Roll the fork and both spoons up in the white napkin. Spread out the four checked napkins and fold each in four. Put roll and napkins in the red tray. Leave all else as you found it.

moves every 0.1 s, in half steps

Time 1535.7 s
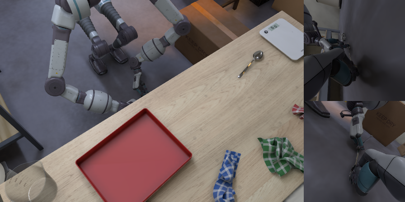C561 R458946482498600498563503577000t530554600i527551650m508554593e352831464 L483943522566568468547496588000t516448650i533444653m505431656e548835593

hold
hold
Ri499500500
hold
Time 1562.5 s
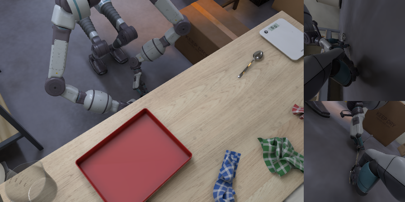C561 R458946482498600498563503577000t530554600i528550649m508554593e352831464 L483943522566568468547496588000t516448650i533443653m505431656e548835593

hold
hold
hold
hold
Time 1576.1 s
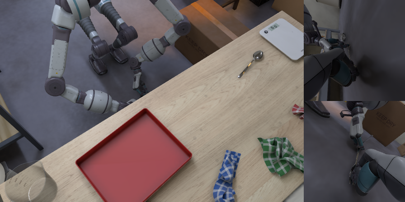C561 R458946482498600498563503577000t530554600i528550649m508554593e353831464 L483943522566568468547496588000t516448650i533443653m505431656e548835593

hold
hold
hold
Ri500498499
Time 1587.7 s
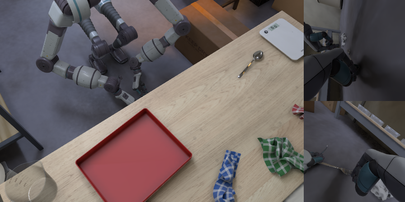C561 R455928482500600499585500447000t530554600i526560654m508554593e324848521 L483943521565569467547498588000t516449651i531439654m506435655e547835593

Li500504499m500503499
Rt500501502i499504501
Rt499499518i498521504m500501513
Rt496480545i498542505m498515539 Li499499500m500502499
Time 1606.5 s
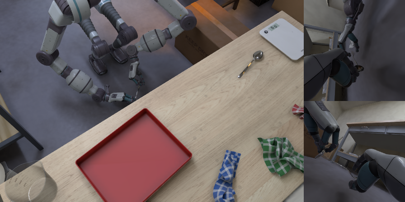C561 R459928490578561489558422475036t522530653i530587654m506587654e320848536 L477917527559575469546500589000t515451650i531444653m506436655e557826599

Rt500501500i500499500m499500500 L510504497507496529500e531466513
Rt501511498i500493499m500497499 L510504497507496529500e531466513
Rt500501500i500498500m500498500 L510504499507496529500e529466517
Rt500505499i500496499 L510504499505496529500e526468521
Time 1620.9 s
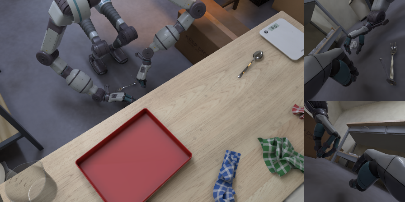C561 R459928490578561489558422475030t521533653i530583654m506584655e320848536 L479922527512598484537510592000t516450651i531441654m506435655e569810608

hold
hold
hold
hold
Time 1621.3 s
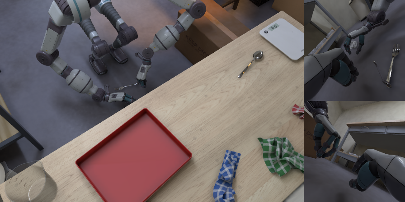C561 R459928490578561489558422475030t521533653i530583654m506584655e320848536 L479922527512598484537510592000t516450651i531441654m506435655e569810608

hold
hold
hold
hold
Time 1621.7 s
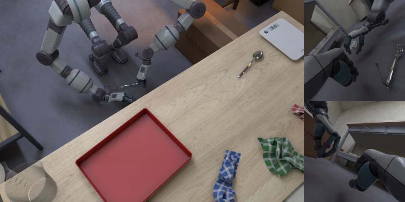C561 R459928490578561489558422475030t521533653i530583654m506584655e320848536 L479922527512598484537510592000t516450651i531441654m506435655e569810608

hold
hold
hold
hold
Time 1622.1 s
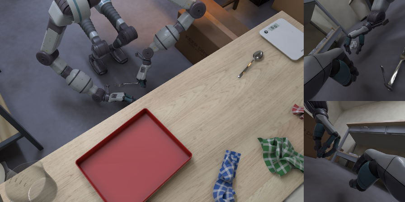C561 R459928490578561489558422475030t521533653i530583654m506584655e320848536 L479922527512598484537510592000t516450651i531441654m506435655e569810608

hold
hold
hold
hold
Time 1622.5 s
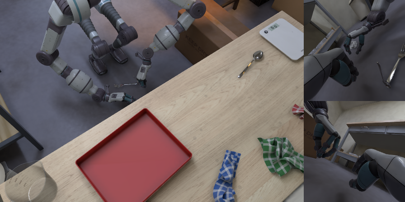C561 R459928490578561489558422475030t521533653i530583654m506584655e320848536 L479922527512598484537510592000t516450651i531441654m506435655e569810608

hold
hold
hold
hold
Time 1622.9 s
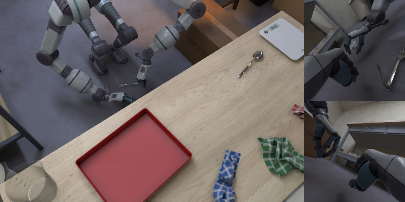C561 R459928490578561489558422475030t521533653i530583654m506584655e320848536 L479922527512598484537510592000t516450651i531441654m506435655e569810608

hold
hold
hold
hold
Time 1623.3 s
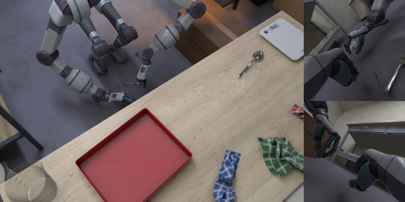C561 R459928490578561489558422475030t521533653i530583654m506584655e320848536 L479922527512598484537510592000t516450651i531441654m506435655e569810608

hold
hold
hold
B498500500
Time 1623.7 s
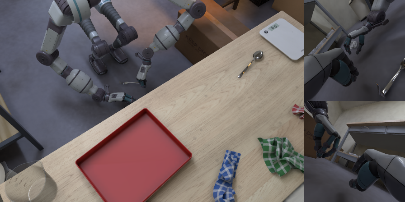C561 R459928490578561489558422475030t521533653i530583654m506584655e320848536 L479922527512598484537510592000t516450651i531441654m506435655e569810608

B496500500
R500500500 B494500500
B493500500
B492500500
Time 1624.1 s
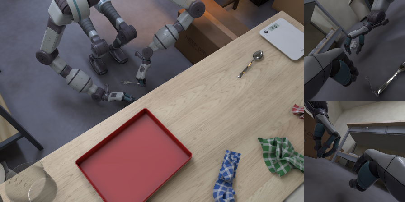C561 R458928492578561489558422475030t521533653i530583654m506584655e319848538 L478922528512598484537510592000t516449651i531441654m506435655e568810610

B491500500
B490500500
B490500500
B490500500
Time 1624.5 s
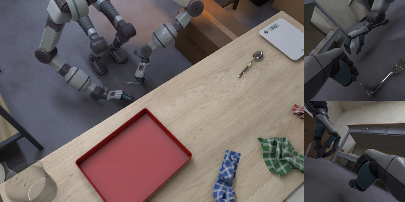C561 R456928495578561489558422475030t521533653i530583654m506584655e317848541 L476922532512598484537510592000t516449651i531441654m506435655e566810613

B490500500
B491500500
B492500500
B494500500
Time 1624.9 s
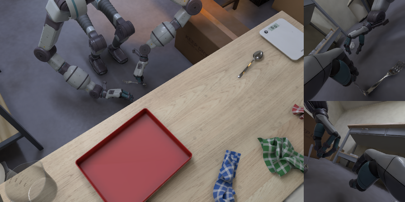C561 R453928498578561489558422475030t521533653i530583654m506584655e315848545 L474922535512598484537510592000t516449651i531440654m506435655e563810616

B496500500
B497500500
hold
hold
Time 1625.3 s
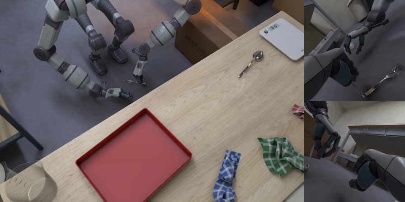C561 R453928500578561489558422475030t521533653i530583654m506584655e314848546 L473922536512598484537510592000t516449651i531440654m506435655e562810618

hold
hold
B499500500
B498500500
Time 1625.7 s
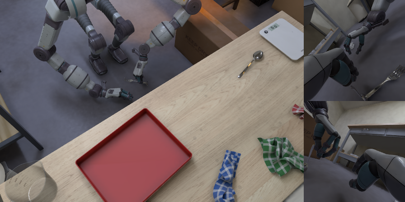C561 R453928500578561489558422475030t521533653i530583654m506584655e314848546 L473922536512598484537510592000t516449651i531440654m506435655e562810618

B497500500
B497500500
B497500500
B497500500
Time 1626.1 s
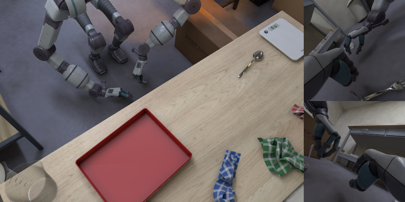C561 R452928501578561489558422475030t521533653i530583654m506584655e313848547 L472922537512598484537510592000t516449651i531440654m506435655e562810619

B497500500
B496500500
B496500500
B495500500
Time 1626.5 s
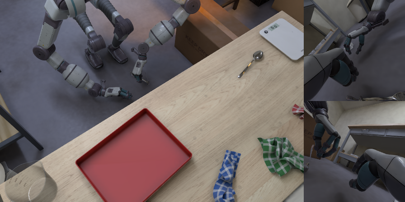C561 R451928502578561489558422475030t521533653i530583654m506584655e312848548 L471922538512598484537510592000t516449651i531440654m506435655e561810620

B495500500
B495500500
B495500500
B495500500
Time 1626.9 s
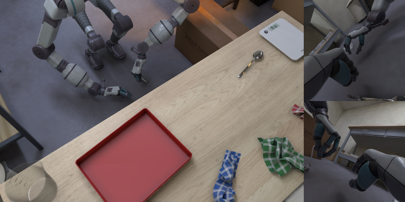C561 R450928504578561489558422475030t521533653i530583654m506584655e311848550 L470922540512598484537510592000t516449651i531440654m506435655e560810622

B495500500
B495500500
B495500500
B494500500
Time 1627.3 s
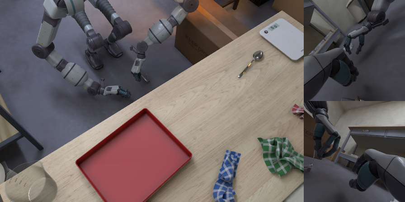C561 R448928505578561489558422475030t521533653i530583654m506584655e310848551 L469922542512598484537510592000t516449651i531440654m506435655e558810623

B494500500
B494500500
B495500500
B495500500
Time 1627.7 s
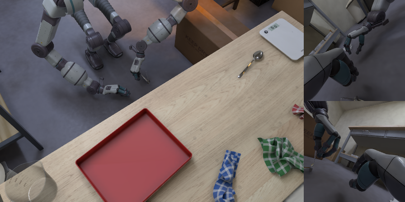C561 R447928507578561489558422475030t521533653i530583654m506584655e308848553 L467922543512598484537510592000t516449651i531440654m506435655e557810625

B494500500
B494500500
B495500500
B495500501
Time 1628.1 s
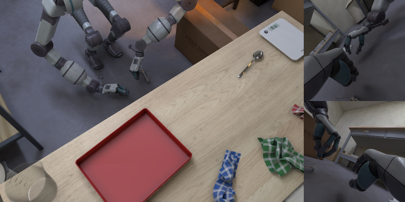C561 R446928509578561489558422475030t521533653i530583654m506584655e307848555 L466922546512598484537510592000t516449651i531440654m506435655e556810627

B495500500
B495500500
B495500500
B495500500
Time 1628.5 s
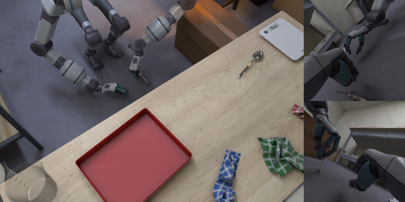C561 R445928511578561489558422475030t521533653i530583654m506584655e306848557 L465922547512598484537510592000t516449651i531440654m506435655e554810629

B496500500
B496500500
B497500500
B497500500
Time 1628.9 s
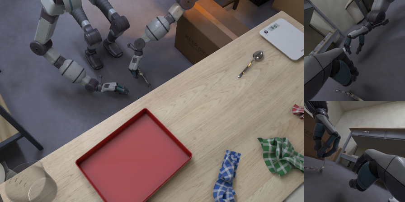C561 R444928512578561489558422475030t521533653i530583654m506584655e305848558 L464922549512598484537510592000t516449651i531440654m506435655e553810630

B497500500
B497500500
B497500500
hold
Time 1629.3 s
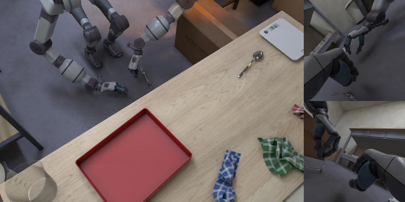C561 R443928513578561489558422475030t521533653i530583654m506584655e304848559 L463922550512598484537510592000t516449651i531440654m506435655e553810631

B499500500
B499500500
hold
hold
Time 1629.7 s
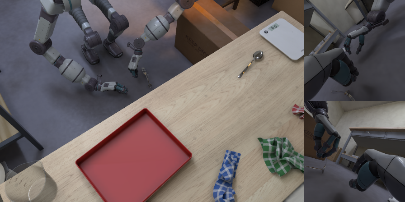C561 R443928514578561489558422475030t521533653i530583654m506584655e304848560 L463922550512598484537510592000t516449651i531440654m506435655e552810632

B497500500
B486500500
L500498500 B471500500
B456500500
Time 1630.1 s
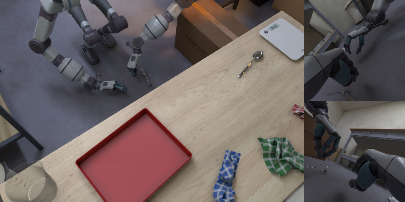C561 R440928518578562489558422475030t521533653i530583654m506584655e301848564 L460922554512598485537510592000t516449651i531440654m506435655e549810636

B449500501
B449500501
B457500500
B471500500
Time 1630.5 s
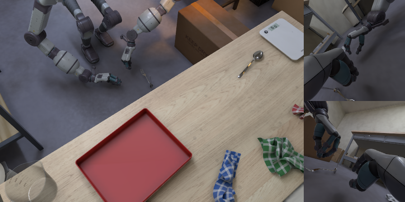C561 R428928535578561489558422475030t521533653i530583654m506584655e289848581 L448922571512598484537510592000t516449651i531440654m506435655e537810653

hold
R500502498500500500500
hold
hold
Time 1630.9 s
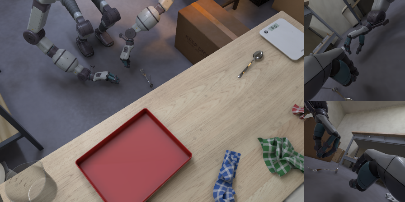C561 R426928537578561489557422475030t521533653i530583654m506584655e287848583 L446922573512598484537510592000t516449651i531440654m506435655e536810655

R500500502
hold
hold
hold
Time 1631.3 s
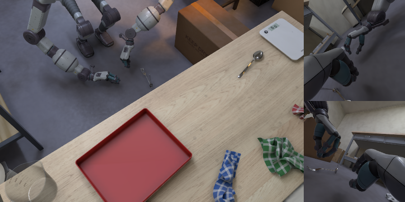C561 R426928537578561489557422475030t521533653i530583654m506584655e287848583 L446922573512598484537510592000t516449651i531440654m506435655e536810655

hold
hold
hold
hold
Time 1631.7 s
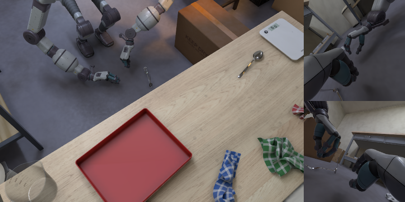C561 R426928537578561489557422475030t521533653i530583654m506584655e287848583 L446922574512598484537510592000t516449651i531440654m506435655e536810655

hold
hold
hold
hold
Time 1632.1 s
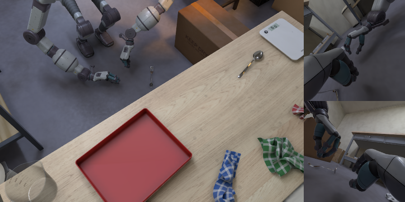C561 R426928537578561489557422475030t521533653i530583654m506584655e287848583 L446922574512598484537510592000t516449651i531440654m506435655e536810655

hold
hold
hold
hold
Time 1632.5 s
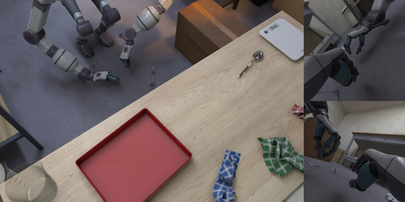C561 R426928537578561489557422475030t521533653i530583654m506584655e287848583 L446922574512598484537510592000t516449651i531440654m506435655e536810655

hold
hold
hold
hold
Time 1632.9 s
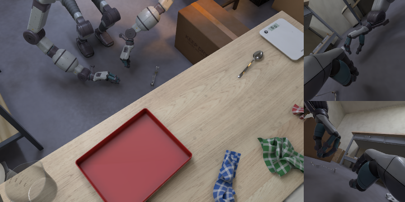C561 R426928537578561489557422475030t521533653i530583654m506584655e287848583 L446922574512598484537510592000t516449651i531440654m506435655e536810655

hold
hold
hold
hold
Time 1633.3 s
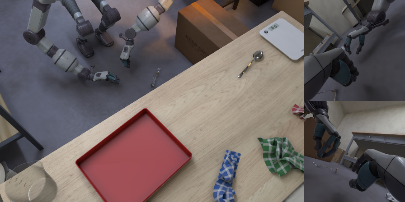C561 R426928537578561489557422475030t521533653i530583654m506584655e287848583 L446922574512598484537510592000t516449651i531440654m506435655e536810655

hold
hold
hold
hold
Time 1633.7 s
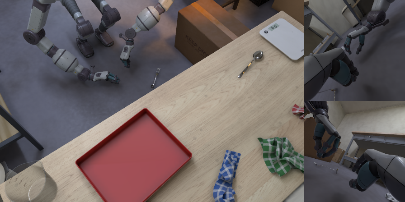C561 R426928537578561489557422475030t521533653i530583654m506584655e287848583 L446922574512598484537510592000t516449651i531440654m506435655e536810655

hold
hold
hold
hold
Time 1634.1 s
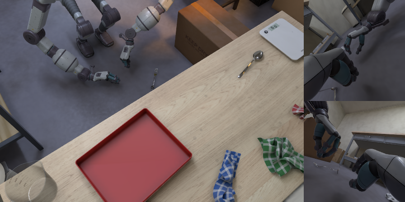C561 R426928537578561489557422475030t521533653i530583654m506584655e287848583 L446922574512598484537510592000t516449651i531440654m506435655e536810655

hold
hold
hold
hold
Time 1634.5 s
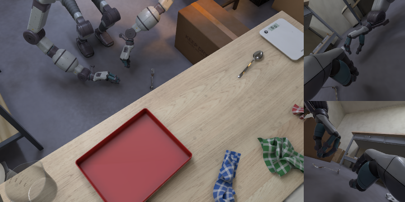C561 R426928537578561489557422475030t521533653i530583654m506584655e287848583 L446922574512598484537510592000t516449651i531440654m506435655e536810655

hold
hold
hold
hold
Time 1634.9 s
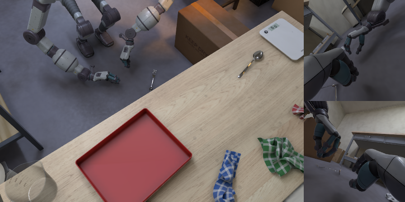C561 R426928537578561489557422475030t521533653i530583654m506584655e287848583 L446922574512598484537510592000t516449651i531440654m506435655e536810655

hold
hold
hold
hold
